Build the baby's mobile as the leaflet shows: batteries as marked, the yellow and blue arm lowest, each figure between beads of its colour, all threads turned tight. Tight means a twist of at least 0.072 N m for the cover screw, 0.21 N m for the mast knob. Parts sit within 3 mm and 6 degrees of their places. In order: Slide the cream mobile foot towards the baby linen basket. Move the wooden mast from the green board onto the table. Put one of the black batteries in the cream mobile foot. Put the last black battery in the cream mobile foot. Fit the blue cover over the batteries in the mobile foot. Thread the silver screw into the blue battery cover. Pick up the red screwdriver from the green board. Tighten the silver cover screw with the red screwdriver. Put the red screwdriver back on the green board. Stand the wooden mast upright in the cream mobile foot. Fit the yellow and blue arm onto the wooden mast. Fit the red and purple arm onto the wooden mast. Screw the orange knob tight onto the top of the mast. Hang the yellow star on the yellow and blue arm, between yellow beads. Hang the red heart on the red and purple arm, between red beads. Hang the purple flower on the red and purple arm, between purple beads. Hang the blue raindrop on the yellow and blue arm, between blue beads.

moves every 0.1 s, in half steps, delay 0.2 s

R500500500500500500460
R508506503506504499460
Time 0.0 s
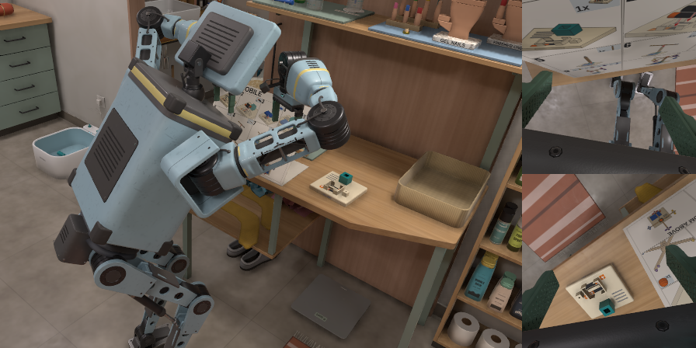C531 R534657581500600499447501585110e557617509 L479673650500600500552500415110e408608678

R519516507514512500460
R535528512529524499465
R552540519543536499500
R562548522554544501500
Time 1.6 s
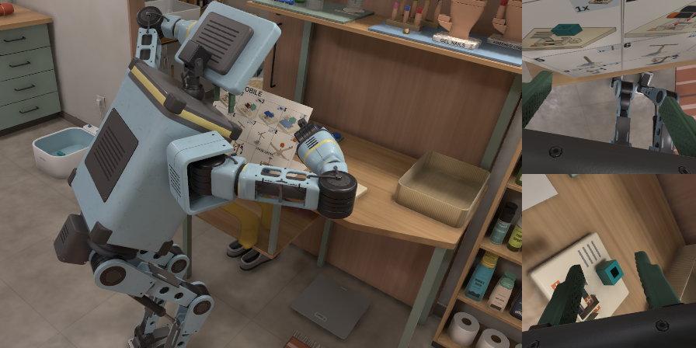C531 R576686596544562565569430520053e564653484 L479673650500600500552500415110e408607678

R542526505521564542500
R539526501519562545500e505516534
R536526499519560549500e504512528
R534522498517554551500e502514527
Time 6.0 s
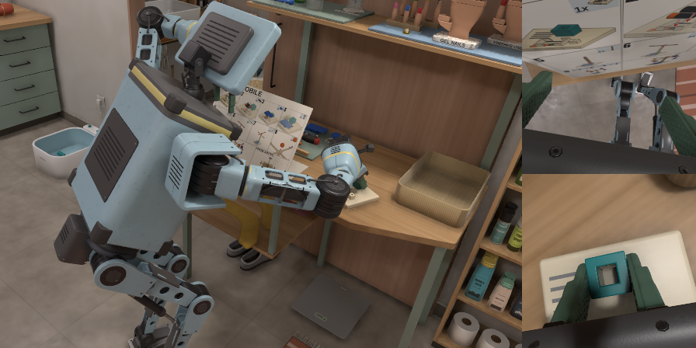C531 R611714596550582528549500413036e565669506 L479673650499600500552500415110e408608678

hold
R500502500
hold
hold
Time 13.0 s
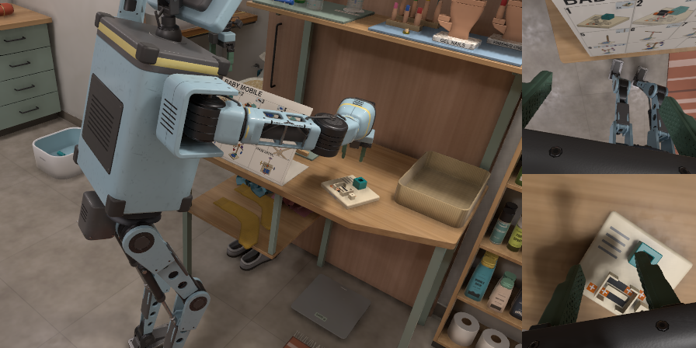C531 R599691602507596525596500474052e558630521 L474635655500600500558500419110e401563668

R505498458500506500500 B505499516
R504498455500506500500 B505499517
R504500455499506502500 B505499517
R503500454499508502500 B505500518
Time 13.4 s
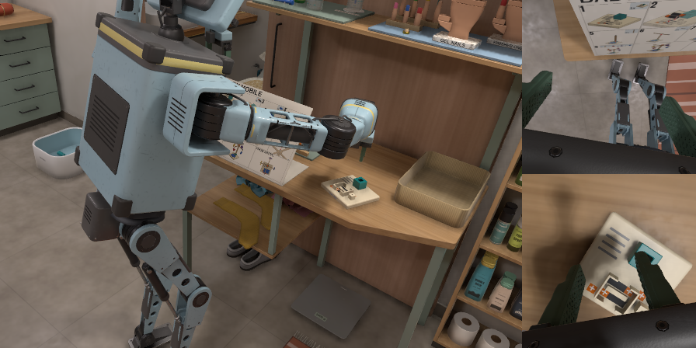C531 R599691602507596525597500474052e563630519 L471635657500600500562500422110e397563667

R504498453500508500500 B506500519
R505500451500508500500 B506499520
R504502448500508500500 B506499520
R505500447500508500500 B506499521
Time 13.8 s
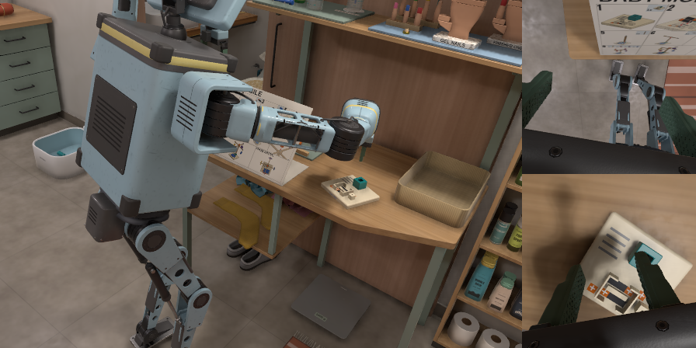C531 R599691603507597525597500474052e568630517 L467635660500600500566500425110e393563666

R504498446500508500500 B506499522
R504498446500508500500 B506499522
R505500444500508500500 B507499522
R506500442500510500500 B507499523
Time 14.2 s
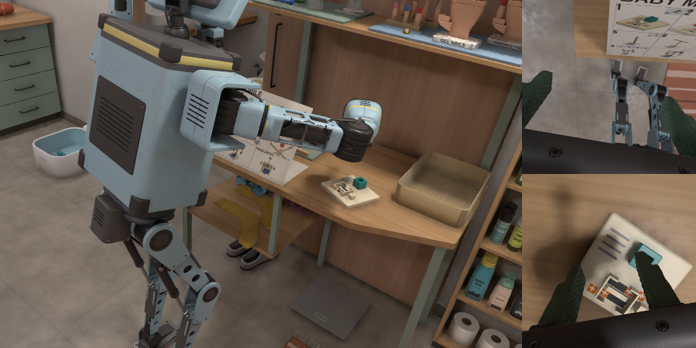C531 R599691603507597525597500474052e574629515 L462635663500600500571500430110e388563664

R507502440500510500500 B507499524
R505500439499510502500 B507499524
R503500438499510502500 B507499524
R503500438500508500500 B507499524
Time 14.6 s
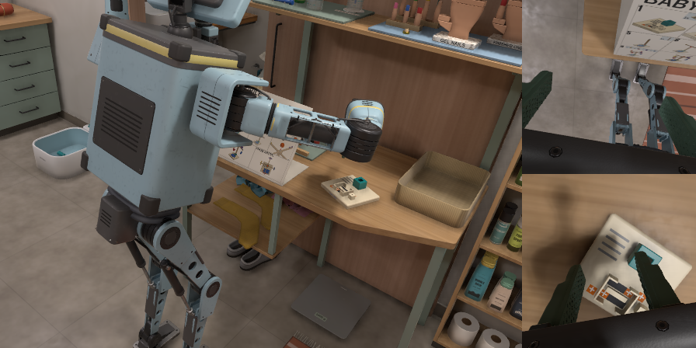C531 R599691603507597525597500474052e579628514 L456635666500600500576500435110e382563662

R506500438500508500500 B507499524
R506500438500510500500 B508499525
R504500437500510500500 B508499525
R504500437500510500500 B507499525
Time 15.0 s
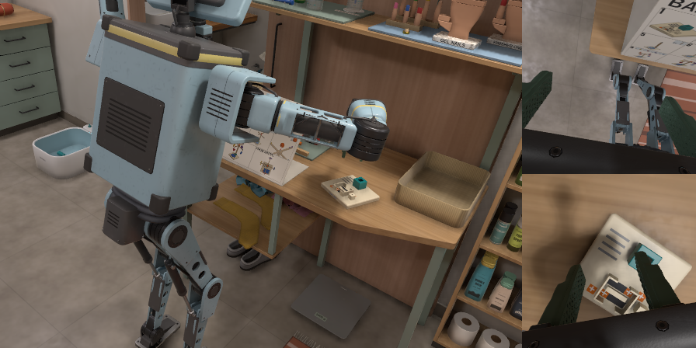C531 R599691603507597525597500475052e584627513 L450635669500600500580500440110e377563659

R504500437500510500500 B507499525
R504500434500510500500 B508499526
R505500435500510500500 B508499526
R506500438499510502500 B507499525
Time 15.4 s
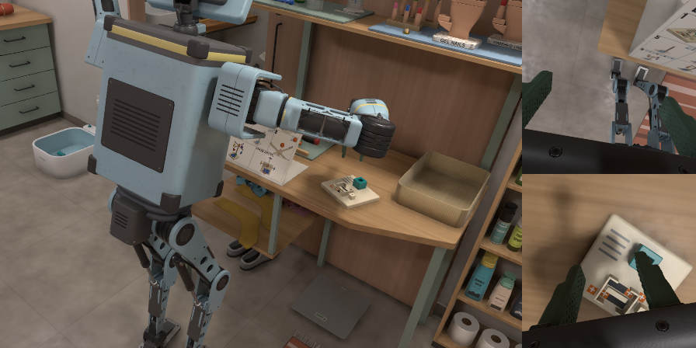C531 R599691603507597525597500474052e587624513 L444635671500600500585500447110e371563656

R506500438499510502500 B507499525
R505498435500510500500 B507499525
R504500437500510500500 B507499525
R504502437500510500500 B507499524
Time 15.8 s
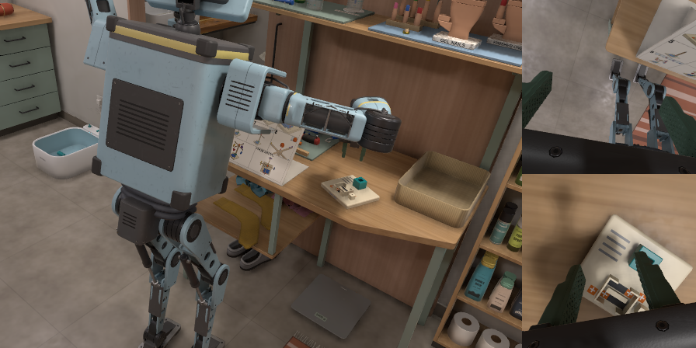C531 R599691603507597525597500474052e590621514 L437635673500600500589500454110e366563652

R505500439500510500500 B508499524
R505500439500510500500 B508499524
R505500439500510500500 B507499524
R505500439500508500500 B507499524
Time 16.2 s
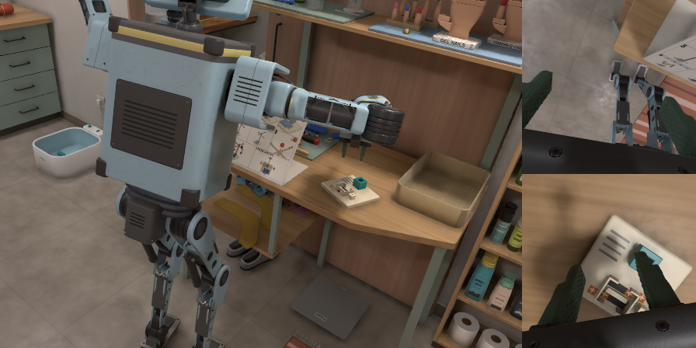C531 R599691603507597525597500474052e592616515 L431635674500600500592500460110e361563648

R505500439500508500500 B507499523
R506500442499508502500e478484453 B506499522
R505500447499508502500 B506499522
R504500446500510500500 B506499522
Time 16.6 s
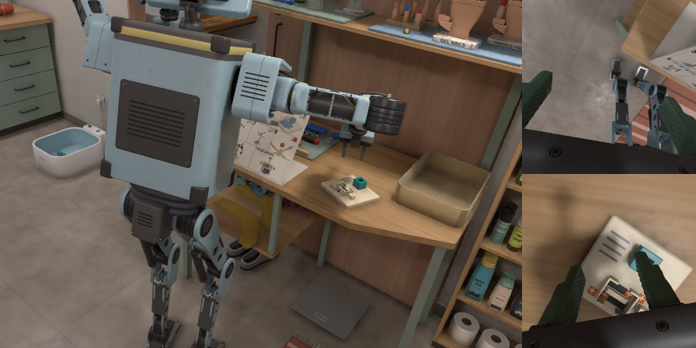C531 R599691603506597525597500475052e592610517 L424635675500600499595500468110e356562643

R504502446498510499500 B506499521
R504500448498508499500 B506499520
R504498448500506500500 B506499520
R505500451500508500500 B506499519
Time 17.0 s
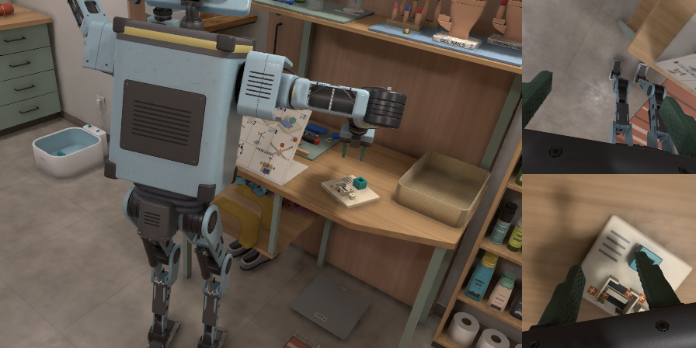C531 R599691603507597525597500474052e592606519 L418635675500600499596500474110e352562639

R504500453500508500500 B506499518
R504500455500506500500 B505500518
R503500457500506500500e476488466 B505500517
R502500459500506500500 B505499516
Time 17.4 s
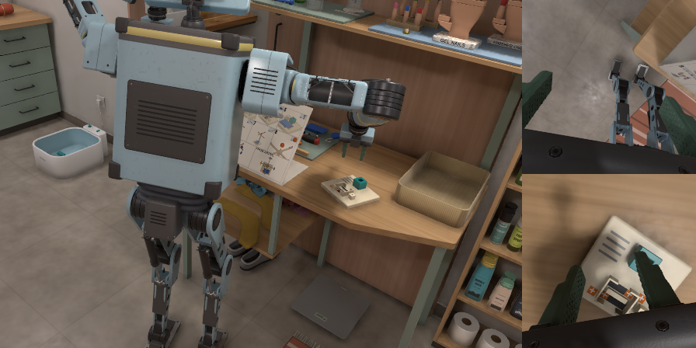C531 R600691603507597525597500474052e591601522 L413635675500600499598500479110e349562635

R503500462500506500500 B505499515
R505500463500506500500 B504499515
R503500464500506500500 B504499514
R501500468 B504500513
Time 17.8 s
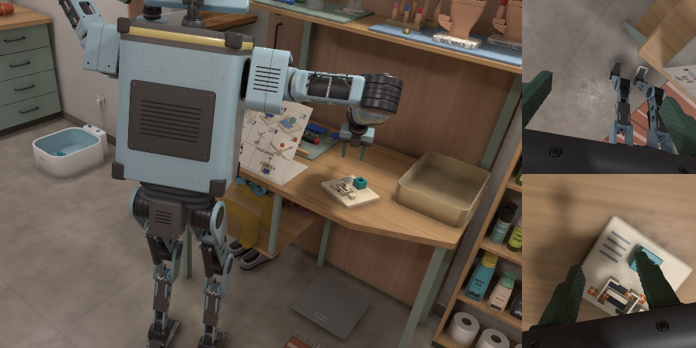C531 R599691604507597525597500475052e589599523 L409635675500600500599500483110e348562633

R502500471500504500500 B503500512
R503500473500506500500 B503500511
R504500474 B503499510
R503500476499504502500 B503499508
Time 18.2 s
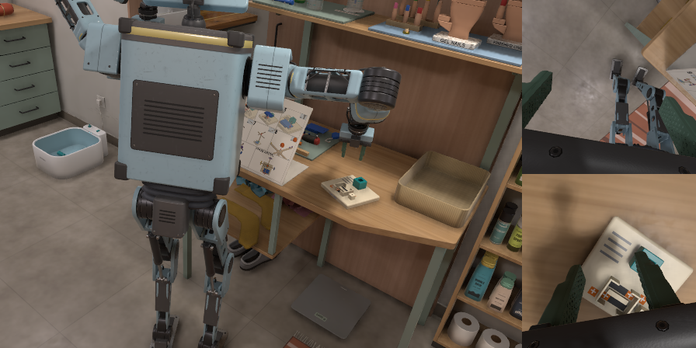C531 R599691604507596525597500474052e587596526 L405635675500600499599500487110e345562629

R503500481e489498484 B502500508
R501500484500502500500 B502500507
R500500486 B502500506
R501500487500502500500 B501500505
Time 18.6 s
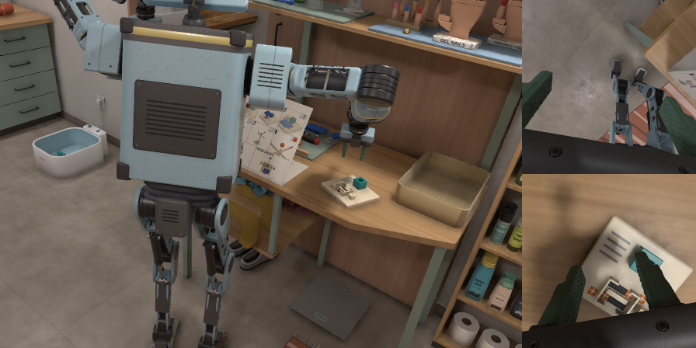C531 R599691604506597525597500475052e586595527 L403635674500600500599500490110e344562628

R502500489500502500500 B501500504
B501499503
R500500496
hold
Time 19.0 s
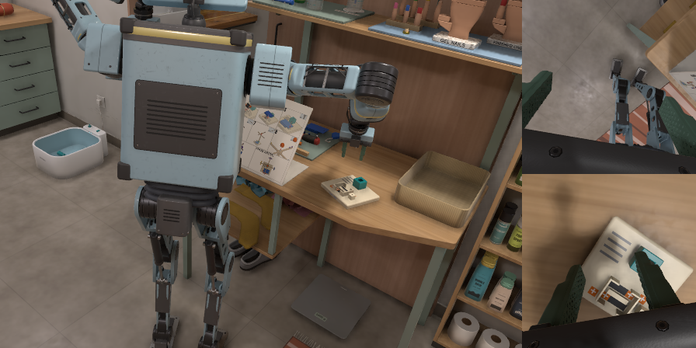C531 R599691604507597525597500475052e586594527 L402635674500600499600500491110e344562627

R501500498
hold
hold
hold
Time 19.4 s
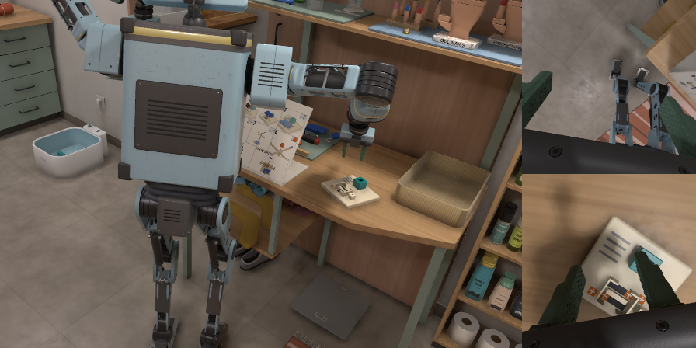C531 R599691604506597525597500475052e586594527 L402635674500600499600500491110e344562627

R504496505505492492477
R506492509512482481500
R511484516518468471500
R513478525522454462500
R508472536520444461500
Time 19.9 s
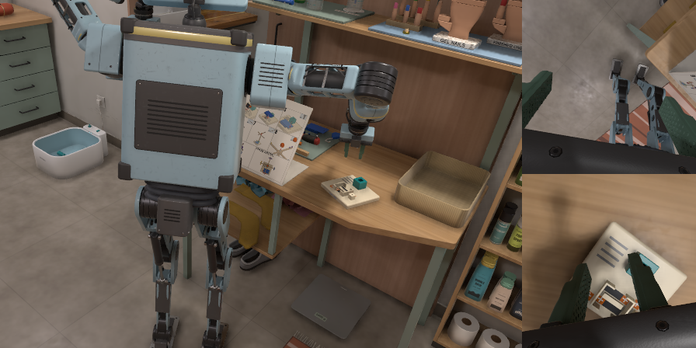C531 R600690605511595530598495481032e584594526 L402635674500600499600500491110e344562627

R500468545511436467500
R488470556494432480500e525460546
R476476568479434492500e546454585
R461492582466442505500e563478610
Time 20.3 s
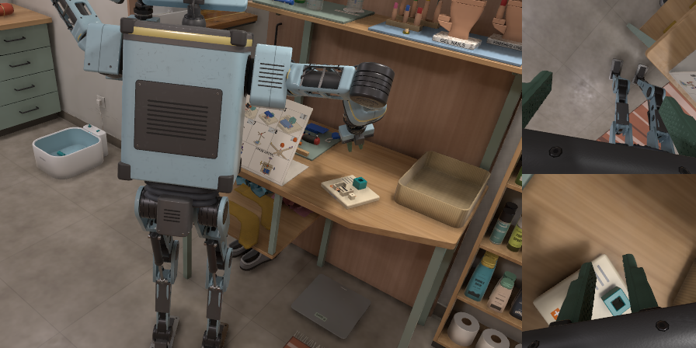C531 R602683613518585549591467524029e584590527 L402635674500600500600500491110e344562627

R447508587458450511500e574520622
R438524591461460513500e572560626
R437534593468468513500
R433546592478474517500
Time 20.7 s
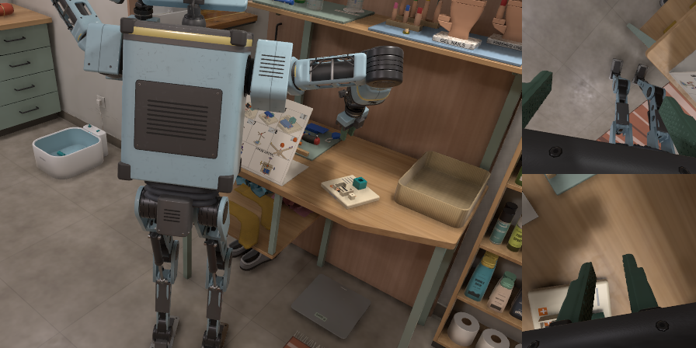C531 R592683630497596529573482566029e598592552 L402635674500600500600500491110e344562627

R429548590490480524500
R422546579504484538500
R420542563518486547500
R430538529529492544500
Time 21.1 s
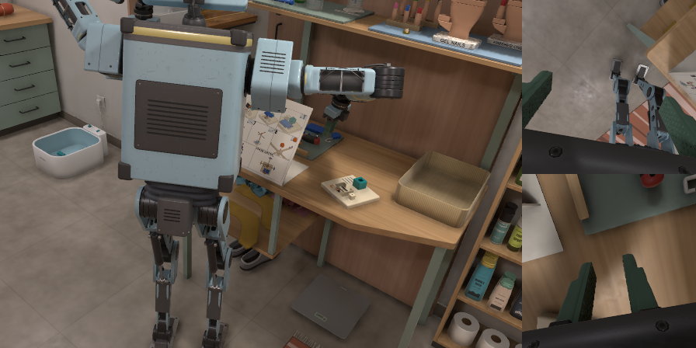C531 R580691648481597514562501579029e605609570 L402635674500600499600500491110e344562627

R446534496533502537500
R471524475528510520500
R490516468518512505500
R499508478510508499500
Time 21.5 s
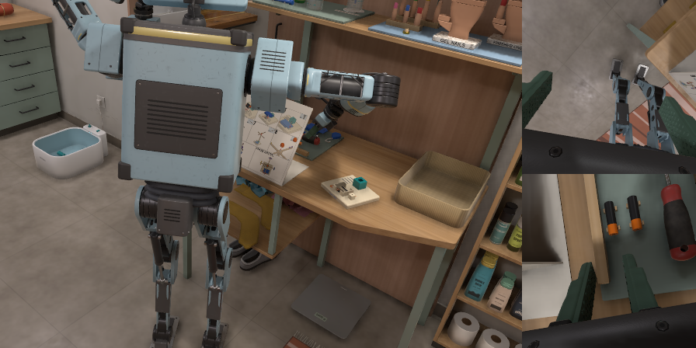C531 R564699655451583528556506583029e605616574 L402635674500600499600500491110e344562627

hold
hold
hold
R492506505
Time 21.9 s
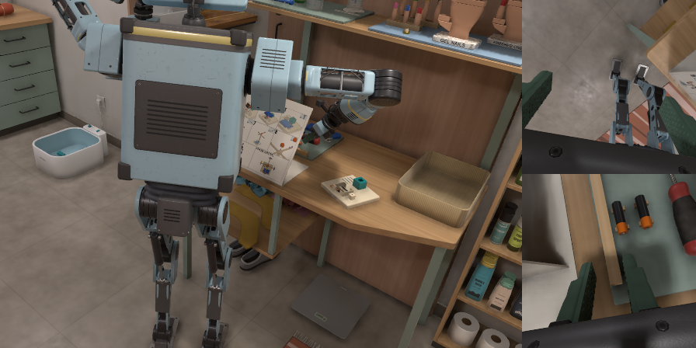C531 R563702651451579538560500580029e605612571 L402635674500600499600500491110e344562627

R484514511
R475526517499498502500
R471536520
R475540517
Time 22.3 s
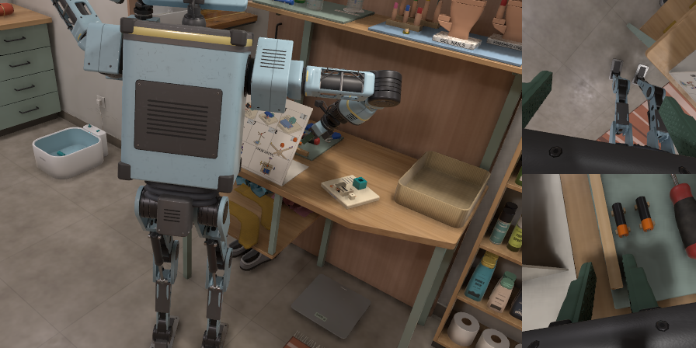C531 R561704652451579537560500580029e605615573 L402635674500600499600500491110e344562627

R484538511
R492536505
R499532502
R501524498
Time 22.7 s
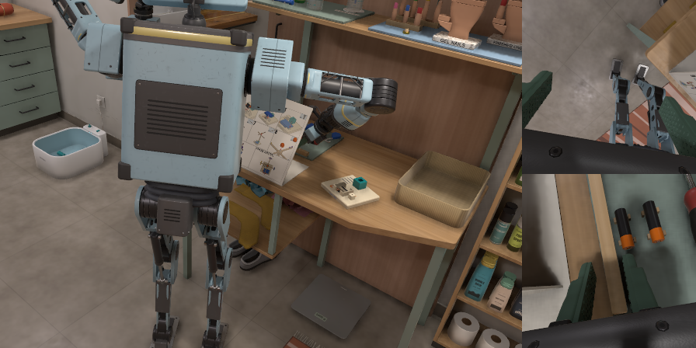C531 R556711656450579537560501580029e605622577 L402635674500600499600500491110e344562627

R501514498
R500506500
hold
R500500500
